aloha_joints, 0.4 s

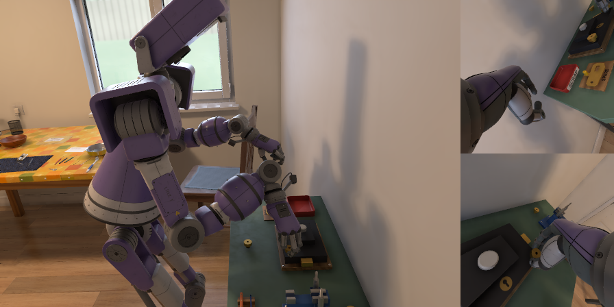R joints 26 6 -25 110 -32 -116 82, 402 -178 59, 0 0 -100, 31 -95 0, 20, tips 15 29 125, 24 64 125, 6 65 125, -10 40 66. L joints 4 35 4 127 43 -56 -22, 418 238 125, 34 4 -94, -77 59 -25, 9, tips 17 -30 106, 18 -64 107, 6 -44 74, -10 -40 66. Torso joints 493. Base. Camera 266 -961 686, -2 92 -38, 100 -1 -6
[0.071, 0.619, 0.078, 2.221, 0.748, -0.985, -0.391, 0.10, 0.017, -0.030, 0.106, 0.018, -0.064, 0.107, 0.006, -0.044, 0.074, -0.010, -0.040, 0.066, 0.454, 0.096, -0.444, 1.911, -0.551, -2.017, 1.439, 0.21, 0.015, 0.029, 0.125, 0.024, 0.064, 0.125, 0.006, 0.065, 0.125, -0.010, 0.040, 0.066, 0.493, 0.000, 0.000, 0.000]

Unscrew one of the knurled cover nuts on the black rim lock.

[0.071, 0.619, 0.079, 2.222, 0.747, -0.985, -0.390, 0.10, 0.018, -0.029, 0.106, 0.018, -0.064, 0.108, 0.006, -0.044, 0.074, -0.010, -0.040, 0.066, 0.429, 0.146, -0.463, 1.961, -0.502, -1.958, 1.362, 0.03, 0.017, 0.055, 0.115, 0.022, 0.051, 0.121, 0.005, 0.055, 0.120, -0.010, 0.040, 0.061, 0.493, 0.000, 0.000, 0.000]
